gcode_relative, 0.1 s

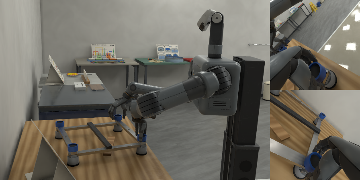R 532 -484 96, -1 -1 -100, 97 25 -1, 58, tips 17 9 123, 27 84 124, 6 84 125, -16 84 121. L 377 -137 97, 0 1 -100, 13 99 1, 58, tips 17 -9 124, 27 -84 125, 6 -84 124, -16 -84 121. Base. Camera 403 1437 712, 1 -98 -22, -100 -2 3

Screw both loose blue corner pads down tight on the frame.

T1 G91 G1 X-0.3 Y-0.4 Z0.7 A-0.5 B0.2 C9.9 S58.5
T2 G91 G1 X-0.3 Y0.1 Z0.5 A0.5 B0.1 C9.7 S58.4
